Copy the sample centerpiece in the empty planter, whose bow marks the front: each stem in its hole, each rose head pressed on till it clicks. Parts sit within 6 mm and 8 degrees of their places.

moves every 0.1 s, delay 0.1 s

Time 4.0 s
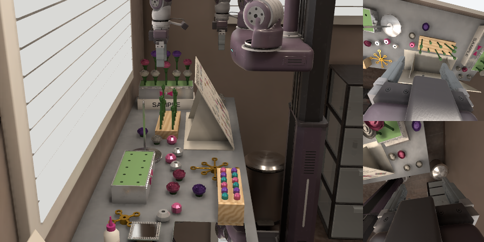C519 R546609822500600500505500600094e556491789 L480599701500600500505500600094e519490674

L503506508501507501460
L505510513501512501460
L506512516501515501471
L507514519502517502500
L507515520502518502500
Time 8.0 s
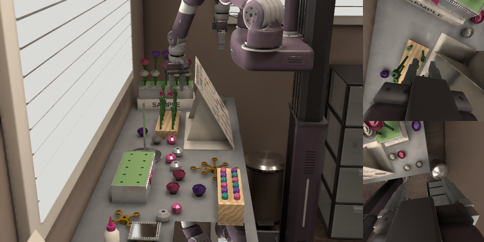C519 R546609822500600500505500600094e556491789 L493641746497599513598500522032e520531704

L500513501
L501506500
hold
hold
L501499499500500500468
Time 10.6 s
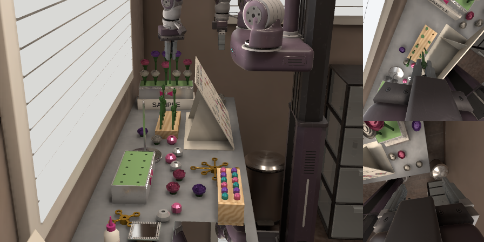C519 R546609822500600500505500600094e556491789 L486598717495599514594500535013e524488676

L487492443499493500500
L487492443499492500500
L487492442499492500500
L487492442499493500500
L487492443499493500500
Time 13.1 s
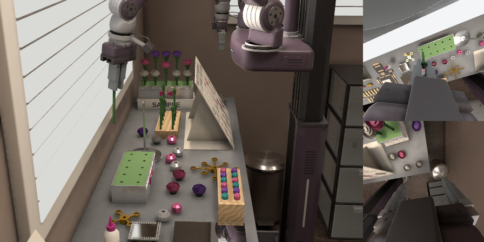C519 R546609822500600500505500600094e556491789 L452592576485599506554503584013e510502604

L501556498501500497500
L502552501501500498500
L502547501
L501539500
L501532500
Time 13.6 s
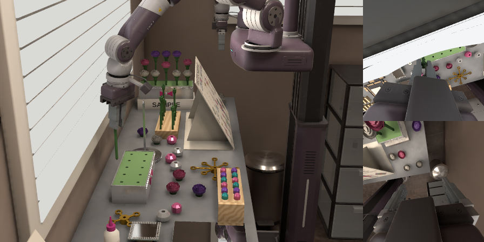C519 R546609822500600500505500600094e556491789 L452619575489599508554499584013e503520600

L501523500
L501515500
L501507500
L501502500
hold
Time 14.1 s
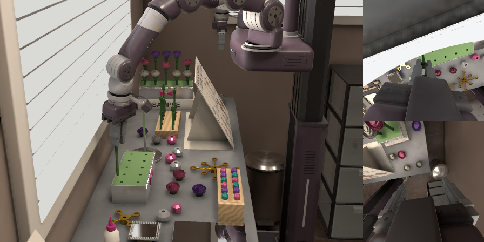C519 R546609822500600500505500600094e556491789 L452628575489599508554500584013e502525599

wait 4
L501499500
hold
hold
L506503496
L511506492
L510506493
L505505497
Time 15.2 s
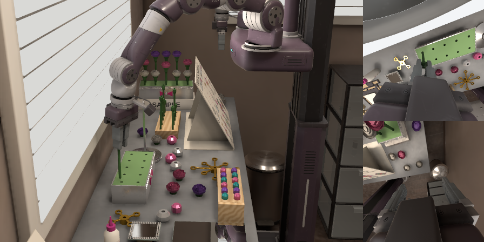C519 R546609822500600500505500600094e556491789 L455631573488599508554500584013e503526597

L502505500
L500506501
L500507500
L501507500
L502505500
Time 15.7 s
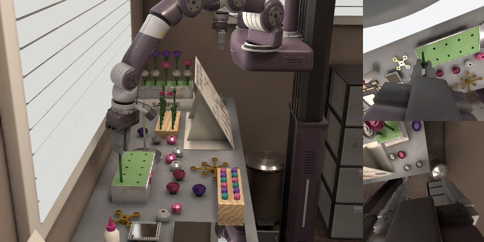C519 R546609822500600500505500600094e556491789 L455634573489599507554500584013e502529597

hold
hold
hold
L499506500500500499500
L498513500500500498500
L499519500
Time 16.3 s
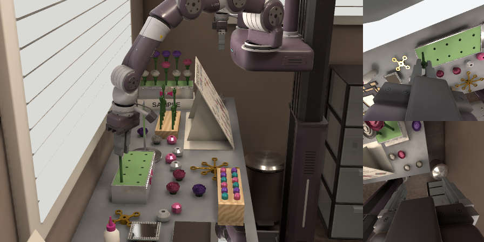C519 R546609822500600500505500600094e556491789 L455637573490599508554499584013e502533597

L500521500
L501517500500500500500
L501510500500500500519
L501504500
hold
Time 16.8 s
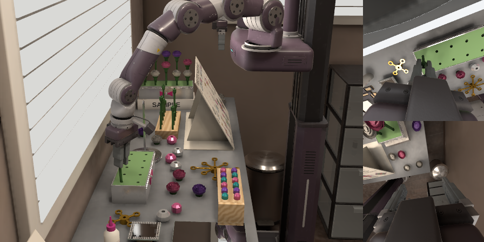C519 R546609822500600500505500600094e556491789 L454644573491599508554498584013e501540597

hold
hold
hold
hold
hold
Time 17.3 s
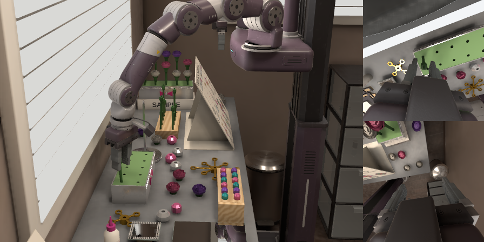C519 R546609821500600500505500600094e556491789 L454646573491599508554498584032e501540597

hold
L501495500
L502489499
L503480498
L503473498
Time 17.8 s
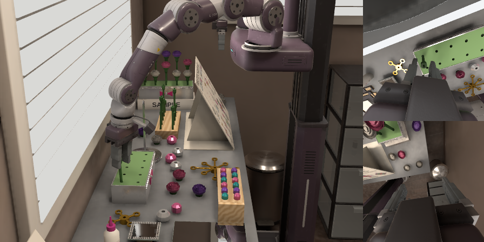C519 R546609822500600500505500600094e556491789 L455643573491599508554498584032e501536597

L503465501
Re500500499 L503459506e503461505
L504457518
L507460531500500499500
L510471544499500498500
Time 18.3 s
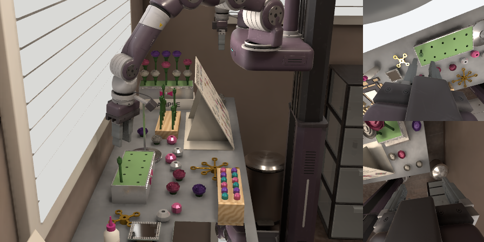C519 R546609821500600500505500600094e556491789 L456623578491599507554499584032e503515602

L512483551
L513492555
L513496556500500498500
L513497556499500498500
L513497556
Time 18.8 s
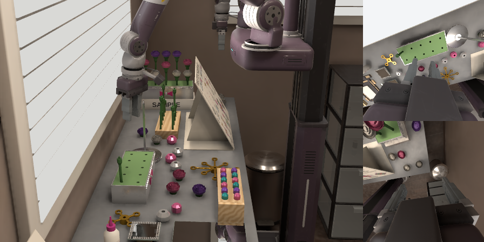C519 R546609822500600500505500600094e556491789 L461617605493600505553500585032e504502619

L513497556500501498500
L513497556500501498500
L513497556500500498500
L513497555
L513497555500500499500
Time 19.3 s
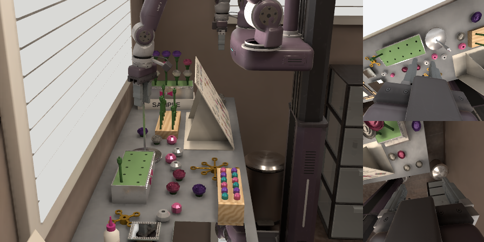C519 R546609822500600500505500600094e556491789 L467615635495600503553500585032e504497638

L513497555500500499500
L512497556500501498500
L512497556500501498500
L512497555500500499500
L513497555500500499500
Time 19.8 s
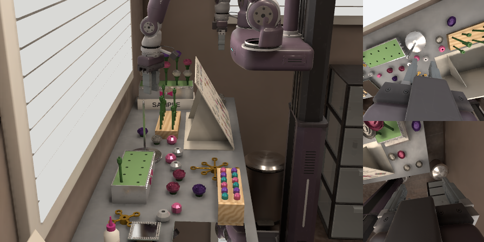C519 R546609822500600500505500600094e556491789 L473614664497600501554500584032e508495657

L513497555500500499500
L512499554500500498500
L511505549
L509513541
L507520527
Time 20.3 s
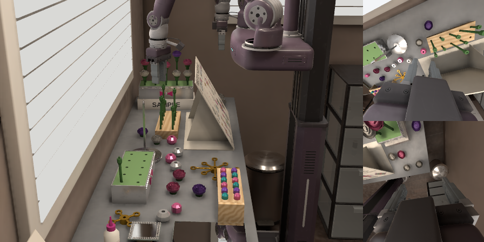C519 R546609822500600500505500600094e556491789 L478615692499600500553500585032e511500674

L504524515500500500500
L502521506
L502515501
L501507499501501500500
hold
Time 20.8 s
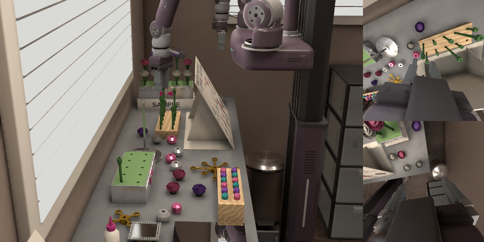C519 R546609822500600500505500600094e556491789 L480625698500600499554500584032e509507679

hold
hold
hold
L502506499
L502514499
L502520498
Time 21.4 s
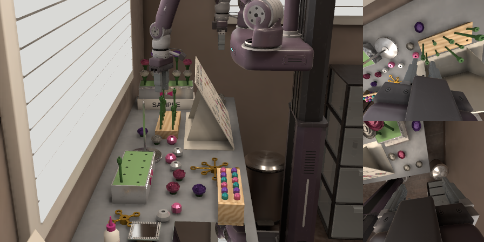C519 R546609822500600500505500600094e556491789 L480627698500600500554500584032e508510679

L502521498
L502519498
L501514499
L501507499
hold
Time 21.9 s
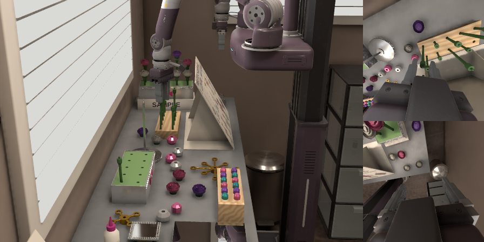C519 R546609822500600500505500600094e556491789 L480636698500600500554500584032e506517681

hold
L501499499500500500468
hold
hold
hold
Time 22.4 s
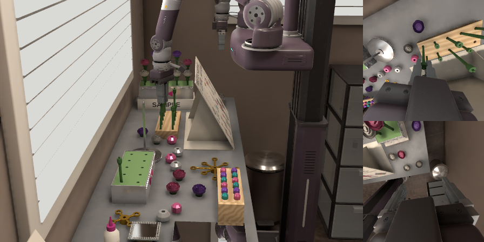C519 R546609822500600500505500600094e556491789 L480637698500600500554500584014e506517681

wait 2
L501493499
L501485499
L500474499
L501467499
L501461499
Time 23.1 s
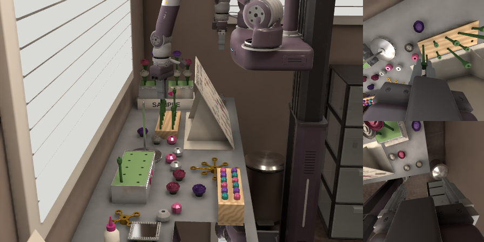C519 R546609822500600500505500600094e556491789 L480629698500600500554500584014e508509679

L501458499
L501452499
L501447499
L501444499
L501444498
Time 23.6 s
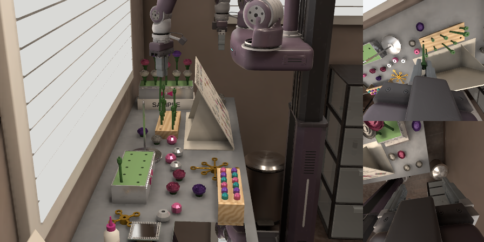C519 R546609822500600500505500600094e556491789 L480604698499600500554500584014e518491673

L499445493500499499500
L497448486500498499500
L493457473500496500500
L490469460499494500500
L488483451499492499500
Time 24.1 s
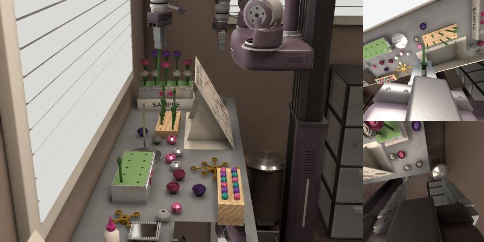C519 R546609822500600500505500600094e556491789 L478579690499600501551500586014e527478661

L487494447499492499500
L486500445499491500500
L486502445499491500500
L486502445499492500500
L486501445499492500500
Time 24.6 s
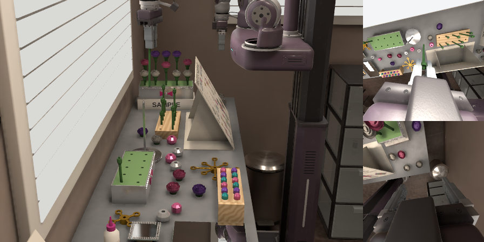C519 R546609822500600500505500600094e556491789 L471577663501600501537499593014e524477649

L487501445499492501500
L486502445499492501500
L486502445499491502500
L485501444499491504500
L485501444499492503500
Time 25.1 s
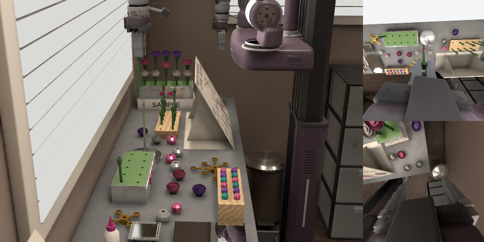C519 R546609822500600500505500600094e556491789 L463577634499600501523500597014e520480636

L486502445499492501500
L487507445499492500500
L487512447499492501500
L489525454499493501500
L491537464499494500500
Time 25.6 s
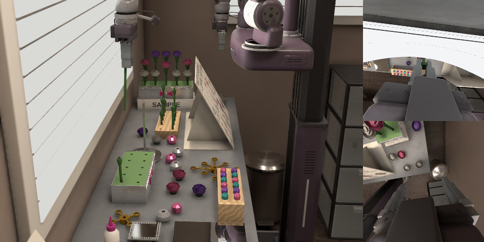C519 R546609822500600500505500600094e556491789 L456581607497600500509500600014e512488623

L496547478499496499500
L499551490500499498500
L501550497
L502545499500500500500
L502537500
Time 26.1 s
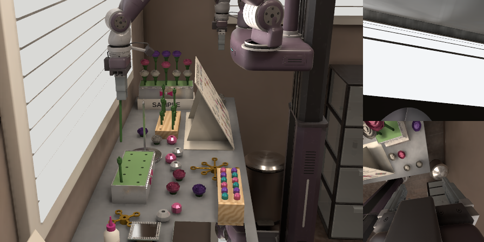C519 R546609822500600500505500600094e556491789 L454606599500600500505500600014e502504617

L502529500
L501522500
L501515499
L501507499
hold
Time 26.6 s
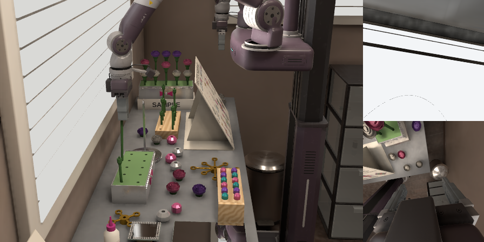C519 R546609822500600500505500600094e556491789 L454618599500600500505500600014e499511616

hold
hold
hold
L508503499
L514506498
L511506498
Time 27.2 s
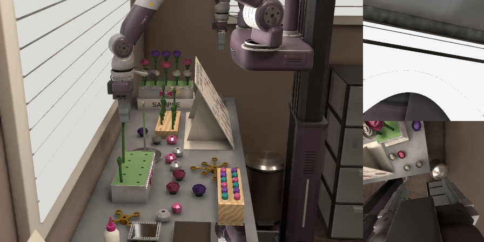C519 R546609822500600500505500600094e556491789 L457620599500600500505500600014e500511615

L505505499
L502506500
L501506500
L500507499
L501507499
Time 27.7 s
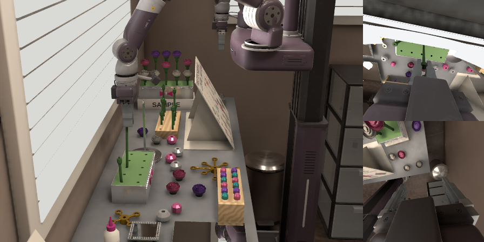C519 R546609822500600500505500600094e556491789 L458624599500600500505500600013e499513615

L502505500
hold
hold
L501499499
L500500499
L498506499501500498500
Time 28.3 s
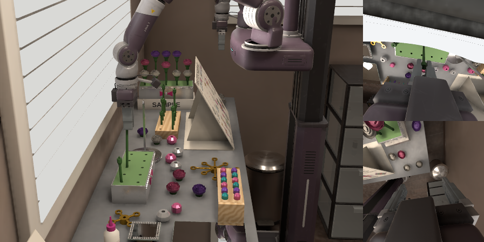C519 R546609822500600500505500600094e556491789 L458625599500600500505500600013e499514615

L497512499501500496500
L498519499
L500522499
L501517500
L501510500500500501518
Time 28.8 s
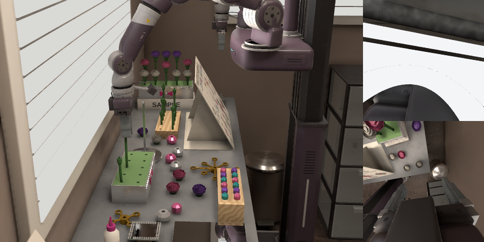C519 R546609822500600500505500600094e556491789 L457634598504600501505499600014e496523614

hold
hold
hold
hold
hold
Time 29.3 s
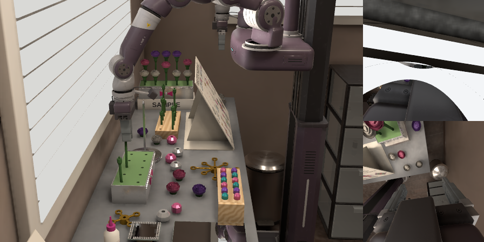C519 R546609822500600500505500600094e556491789 L457635599503600501505499600016e495524614

L501501499
hold
hold
hold
hold
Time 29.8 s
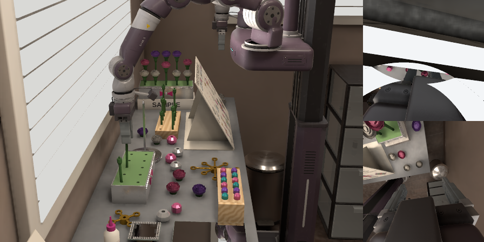C519 R546609822500600500505500600094e556491789 L457636598503600501505499600032e495524614

L501494500
L500488500
L500481499
L501474500
L503469506500502500500
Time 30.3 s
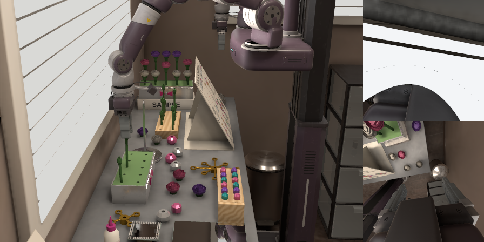C519 R546609822500600500505500600094e556491789 L457628598503600501505499600032e497518614

L506468515500506500500
L512476530500512500500
L516486543500517500500
L518493549501519500500
L519495549501519500500
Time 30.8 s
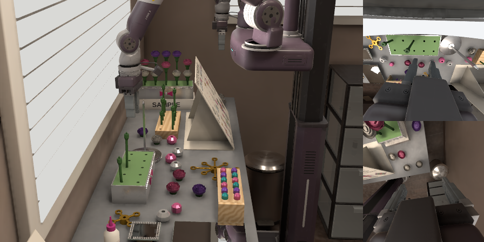C519 R546609822500600500505500600094e556491789 L462618616502600500527500596032e501505625

L519495549501519500500
L519494549501519500500
L519494549501519500500
L519495549501520500500
L519495549501520500500
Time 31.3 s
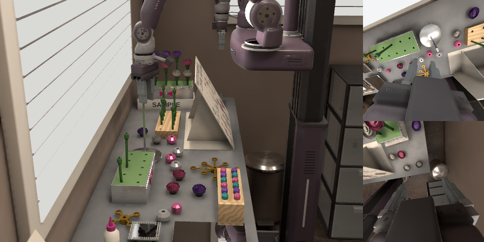C519 R546609822500600500505500600094e556491789 L471615642502600499558500581032e505498642

L519495549501519500500
L519495548501519500500
L518495548502519500500
L518495549502519500500
L519496549501519500500
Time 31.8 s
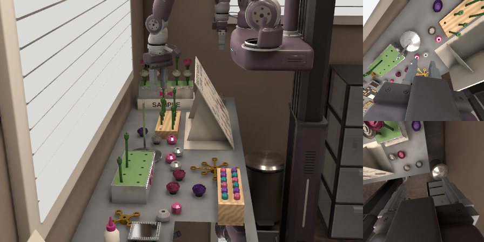C519 R546609822500600500505500600094e556491789 L480613669501600499583500557032e511494659

L519496549501520500500
L518499548501519500500
L516510546501518500500
L514523540502516500500
L511534527502511500500
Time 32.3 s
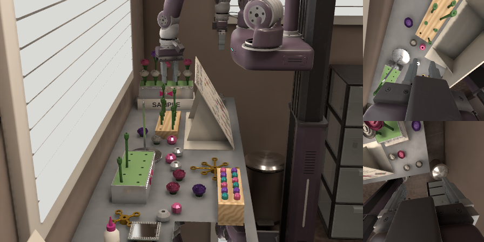C519 R546609822500600500505500600094e556491789 L489617693500600499596500527032e516498675

L506538514501505500500
L503535505501502500500
L501529501
L501521499
L501514499
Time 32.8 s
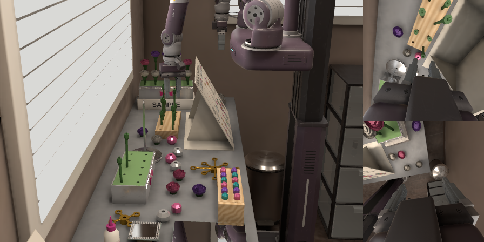C519 R546609822500600500505500600094e556491789 L490633697500600500598500522032e511511681

L501507499
hold
hold
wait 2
L501506498
L501513497
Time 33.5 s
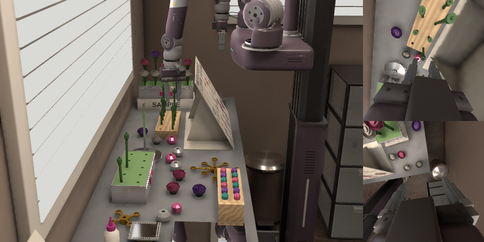C519 R546609822500600500505500600094e556491789 L490635697500600500598500522032e510514682

L500519497
L500521497
L500518498
L501513499
L501507499
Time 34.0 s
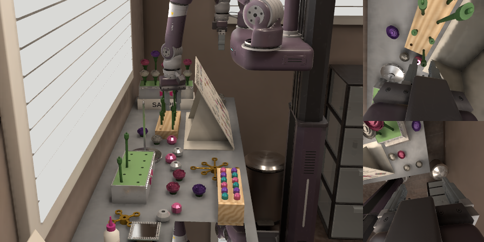C519 R546609822500600500505500600094e556491789 L490645696500600500598500522032e508522683

hold
hold
L501499499500500500469
hold
hold
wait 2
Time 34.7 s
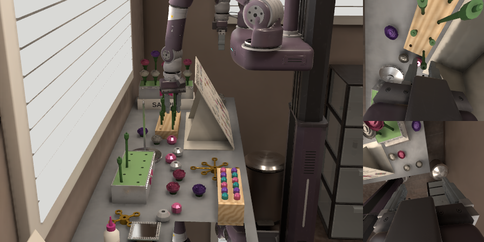C519 R546609822500600500505500600094e556491789 L490647696500600500598500522032e508523683

hold
hold
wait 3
L501493499
L501485499
L501475499
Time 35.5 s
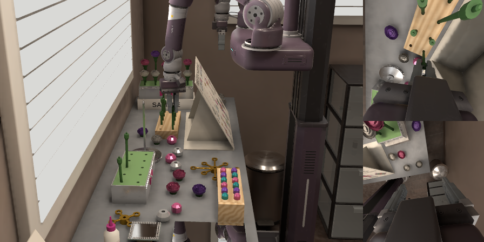C519 R546609822500600500505500600094e556491789 L490645696500600500598500522013e508520683

L501467499
L501462499
L501458499
L500453498
L499449496500499499500
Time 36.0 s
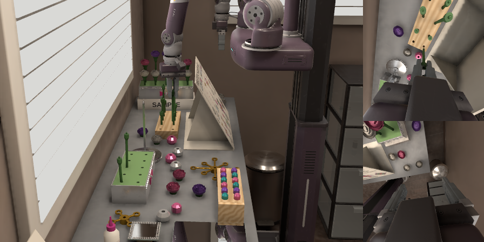C519 R546609822500600500505500600094e556491789 L490626696500600500598500522013e515503678

L496448490500497499500
L492450482500495500500
L487459471499491500500
L482467462499488499500
L479475456499487499500
